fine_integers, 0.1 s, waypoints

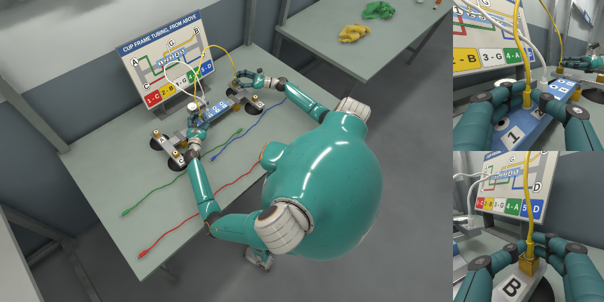R 575 -394 108, 92 39 -4, 40 -92 8, 6, tips 0 -10 142, 12 12 145, -12 14 146. L 572 -86 108, 51 -86 -3, -86 -51 -4, 6, tips 0 11 142, 12 -11 145, -12 -14 145. Base. Camera 24 478 1040, 30 -43 -85, -81 -58 1
57549,-39426,10799,-20537,-5052,-20063,607,0,-1021,14224,1152,1213,14466,-1151,1379,14566,57154,-8557,10789,16137,-9587,15979,616,0,1061,14219,1152,-1146,14480,-1152,-1384,14525,0,0,0

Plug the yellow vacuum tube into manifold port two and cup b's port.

57684,-39570,9360,-20718,-5043,-19819,11,0,1100,13052,1151,-632,13611,-1151,-680,13621,57445,-8632,9312,16292,-9639,15800,0,0,-1040,13069,1151,579,13664,-1151,600,13631,10,6,-5
